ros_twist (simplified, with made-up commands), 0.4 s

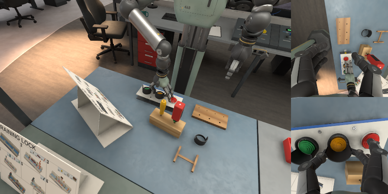R 503 -44 78, 1 2 -100, 2 100 2, 50, tips 0 -36 144, 23 78 145, 0 31 144, -23 78 145. L 442 275 319, 1 0 -100, 99 -15 1, 65, tips 0 42 145, 23 -40 147, 0 -40 147, -23 -41 147. Base. Camera 1148 154 759, -62 -28 -73, -44 90 2

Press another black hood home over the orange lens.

right_twist: {linear: {x: 0.002, y: 0.000, z: 0.043}, angular: {x: 0.00, y: 0.00, z: 0.00}}
right_gripper: {position: 0.035}
right_thumb: {thumb_x: 0.000, thumb_y: 0.000, thumb_z: 0.000}
right_index: {index_x: 0.000, index_y: 0.000, index_z: 0.000}
right_middle: {middle_x: 0.000, middle_y: 0.000, middle_z: 0.000}
right_ring: {ring_x: 0.000, ring_y: 0.000, ring_z: 0.000}
left_twist: {linear: {x: 0.003, y: 0.000, z: -0.001}, angular: {x: 0.00, y: 0.00, z: 0.00}}
left_gripper: {position: 0.065}
left_thumb: {thumb_x: 0.000, thumb_y: 0.000, thumb_z: 0.000}
left_index: {index_x: 0.000, index_y: 0.000, index_z: 0.000}
left_middle: {middle_x: 0.000, middle_y: 0.000, middle_z: 0.000}
left_ring: {ring_x: 0.000, ring_y: 0.000, ring_z: 0.000}
cmd_vel: {linear: {x: 0.000, y: 0.000}, angular: {z: 0.000}}
